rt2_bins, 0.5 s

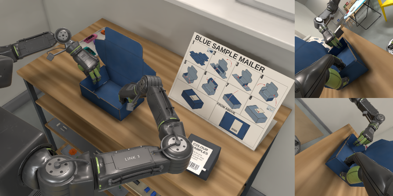R 509 -100 45, 14 2 -99, 4 100 3, 3, tips 15 42 124, 24 61 125, 5 60 124, -10 43 56, -22 42 51. L 545 121 53, 12 -17 -98, 13 98 -16, 14, tips 15 -32 124, 23 -61 125, 6 -61 124, -10 -42 57, -22 -41 52. Base. Camera -162 -612 999, 57 37 -73, 54 -84 0

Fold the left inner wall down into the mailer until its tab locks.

0 128 128 128 128 128 128 254 128 128 128 128 128 128 128 128 128 128 128 128 128 128 128 128 128 120 142 87 132 254 127 133 130 128 126 129 128 125 129 128 128 128 128 128 128 128 128 128
